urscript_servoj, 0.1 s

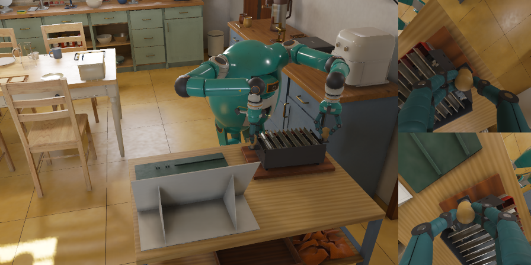R joints 82 79 -57 107 98 -95 -86, 445 -298 150, 0 0 -100, -70 71 0, 22, tips 0 -20 145, 12 19 146, -12 19 146. L joints 102 25 -65 58 -92 98 85, 561 7 150, 0 -1 -100, 86 52 -1, 22, tips 0 20 145, 12 -19 146, -12 -18 146. Torso joints 469. Base. Camera 1475 -1102 940, -76 40 -51, 48 88 -3
servoj([1.4334, 1.3782, -0.9962, 1.8758, 1.7080, -1.6630, -1.5096]) # right
rq_move(211) # right
set_thumb([0.000, -0.020, 0.145]) # right
set_index([0.012, 0.019, 0.146]) # right
set_middle([-0.012, 0.019, 0.146]) # right
servoj([1.7872, 0.4417, -1.1349, 1.0150, -1.6047, 1.7144, 1.4872]) # left
rq_move(210) # left
set_thumb([0.000, 0.020, 0.145]) # left
set_index([0.012, -0.019, 0.146]) # left
set_middle([-0.012, -0.018, 0.146]) # left
set_torso([0.469])
set_base([0.000, 0.000, 0.0000])

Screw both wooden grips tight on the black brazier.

servoj([1.4539, 1.3877, -1.0298, 1.8829, 1.7165, -1.6442, -1.0378]) # right
rq_move(241) # right
set_thumb([0.000, 0.007, 0.133]) # right
set_index([0.012, 0.000, 0.139]) # right
set_middle([-0.012, 0.000, 0.138]) # right
servoj([1.7765, 0.4356, -1.1170, 1.0153, -1.6265, 1.7247, 1.0075]) # left
rq_move(242) # left
set_thumb([0.000, -0.002, 0.135]) # left
set_index([0.012, 0.000, 0.139]) # left
set_middle([-0.012, 0.000, 0.139]) # left
set_base([0.000, 0.000, -0.0005])
